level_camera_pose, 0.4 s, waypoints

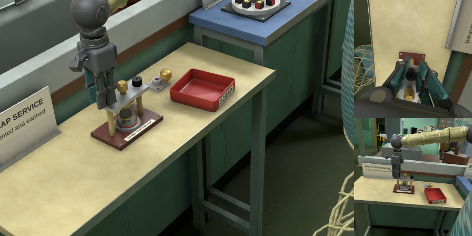R -228 782 1216, -1 100 0, -65 -1 76, 24. Base. Camera 918, -3 58 82, 100 6 0
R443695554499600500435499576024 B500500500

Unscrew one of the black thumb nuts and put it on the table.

R446695553499600500400499501000 B501500500
